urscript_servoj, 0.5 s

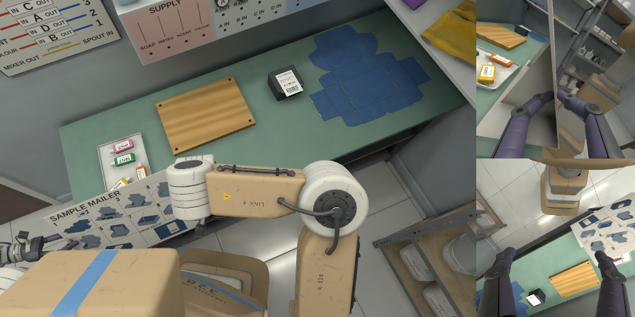R joints 127 2 -87 104 -84 37 105, 279 -48 441, 0 0 -100, 0 100 0, 126, tips 0 -74 146, 0 74 147. L joints -25 70 -34 61 -20 84 128, 158 438 148, 39 -89 -23, -74 -45 49, 1, tips 0 9 146, 0 -8 147. Torso joints 603. Base. Camera 124 -166 1173, 36 10 -93, 16 -99 -4
servoj([2.2240, 0.0321, -1.5229, 1.8142, -1.4585, 0.6429, 1.8346]) # right
rq_move(0) # right
set_thumb([0.000, -0.074, 0.146]) # right
set_index([0.000, 0.074, 0.147]) # right
servoj([-0.4370, 1.2210, -0.5907, 1.0593, -0.3573, 1.4728, 2.2372]) # left
rq_move(254) # left
set_thumb([0.000, 0.009, 0.146]) # left
set_index([0.000, -0.008, 0.147]) # left
set_torso([0.603])
set_base([0.000, 0.000, 0.0000])

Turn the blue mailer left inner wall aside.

rq_move(154) # left
set_thumb([0.000, 0.034, 0.146]) # left
set_index([0.000, -0.033, 0.146]) # left
